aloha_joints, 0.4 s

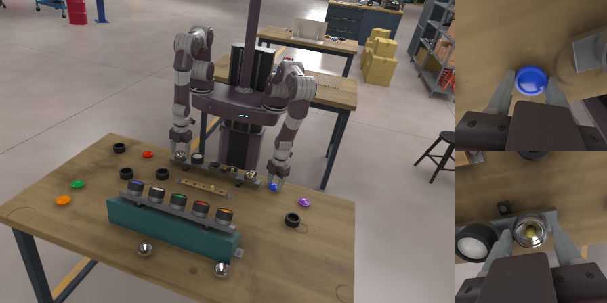R joints -3 11 68 100 4 0 -1, 290 -177 919, 0 0 -100, 0 -100 0, 61. L joints 26 51 29 122 0 -21 -56, 262 287 869, 1 1 -100, -50 -87 -1, 50. Torso joints 838. Base. Camera 1459 394 1752, -82 -24 -53, -34 94 10
[0.447, 0.881, 0.498, 2.123, 0.007, -0.370, -0.973, 0.53, -0.047, 0.190, 1.191, 1.752, 0.064, 0.007, -0.019, 0.65, 0.838, 0.000, 0.000, 0.000]

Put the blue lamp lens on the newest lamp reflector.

[0.448, 0.868, 0.496, 2.134, 0.007, -0.363, -0.978, 0.43, -0.047, 0.189, 1.176, 1.768, 0.056, 0.006, -0.011, 0.65, 0.838, 0.000, 0.000, 0.000]
